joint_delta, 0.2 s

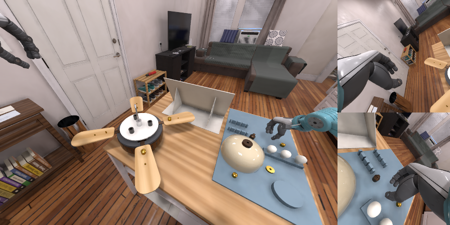R joints 82 76 -84 84 71 -45 27, 551 -526 96, -2 0 -100, 98 -20 -2, 28, tips 15 25 124, 21 68 126, 5 68 125. L joints 142 75 -90 109 80 -79 37, 507 388 466, 34 1 -94, -94 -5 -34, 26, tips 15 -26 124, 21 -68 125, 5 -68 125. Torso joints 259. Base. Head 0 39. Camera 173 0 545, 78 0 -63, 0 -100 0

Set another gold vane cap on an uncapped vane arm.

R476503513391571532404501t500501500i500500500m500500500 L500500500500500500500499t500500500i500499500m500501500 B500500500 E500500
